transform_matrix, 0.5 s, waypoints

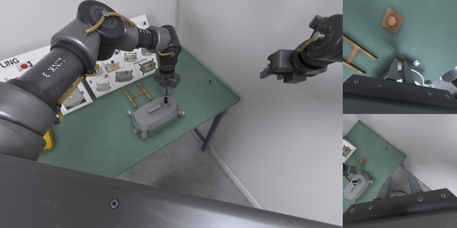R 530 -221 338, 50 5 -86, 10 -100 0, 41. L 625 131 76, -1 0 -100, -28 -96 0, 12. Base. Head 11 57. Camera 118 13 678, 53 10 -84, 19 -98 0
right matrix: 0.860 0.096 0.501 0.530 0.080 -0.995 0.052 -0.221 0.504 -0.005 -0.864 0.338; gripper: 0.041
left matrix: 0.961 -0.277 -0.006 0.625 -0.277 -0.961 0.004 0.131 -0.007 -0.002 -1.000 0.076; gripper: 0.012
base: 0.000 0.000 0.000
head: 0.190 0.998

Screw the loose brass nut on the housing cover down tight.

right matrix: 0.861 0.096 0.500 0.531 0.080 -0.995 0.052 -0.221 0.503 -0.005 -0.864 0.337
left matrix: 0.167 -0.986 -0.002 0.627 -0.986 -0.167 -0.005 0.131 0.005 0.003 -1.000 0.076; gripper: 0.000
